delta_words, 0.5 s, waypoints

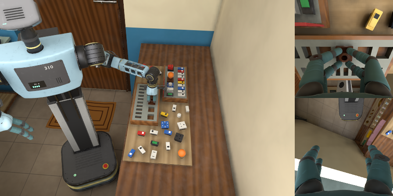R -506 705 412, 0 100 0, 95 0 30, 112, tips 19 -66 131, 19 66 131, -19 66 131, -19 -66 131. L 29 1054 893, 0 100 0, -9 0 -100, 9, tips 19 14 129, 19 -12 128, -19 -12 128, -19 11 128. Base. Camera 1132, 0 76 65, 100 0 0

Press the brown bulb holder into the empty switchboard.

R left 1t500500500i500500500m500500500 L left 1 down 16 tipaway 0 open 19t500509504i500488504m500488504r500512504 B500500500
